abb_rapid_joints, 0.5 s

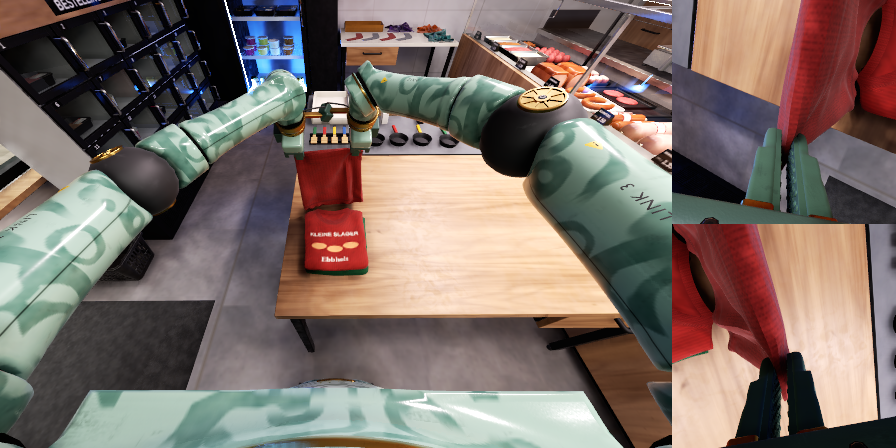R joints 99 1 -110 42 -109 71 -67, 687 -54 1053, 42 2 -91, 91 3 42, 7. L joints 83 10 -73 54 83 -92 -18, 678 106 1045, 41 1 -91, -91 -4 -41, 6. Torso joints 392. Base. Head 0 52. Camera 124 0 1422, 62 0 -78, 0 -100 0
T_ROB_R: MoveAbsJ [98.7,0.7,-109.7,42.4,-108.8,71.4,-66.8], vmax, fine, tool0;
T_ROB_R: g_MoveTo 7.2;
T_ROB_L: MoveAbsJ [83.0,10.5,-72.7,54.0,82.8,-92.5,-18.0], vmax, fine, tool0;
T_ROB_L: g_MoveTo 6.3;
Set_torso [391.9];
Set_base [0.0,0.0,0.0];
Set_head [0.1,51.6];

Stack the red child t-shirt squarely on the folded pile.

T_ROB_R: MoveAbsJ [101.1,9.7,-113.4,67.4,-118.2,67.0,-45.4], vmax, fine, tool0;
T_ROB_R: g_MoveTo 4.6;
T_ROB_L: MoveAbsJ [78.2,18.5,-75.3,74.4,79.7,-95.3,-4.1], vmax, fine, tool0;
T_ROB_L: g_MoveTo 4.5;
Set_base [0.0,0.1,0.0];
Set_head [0.3,51.6];
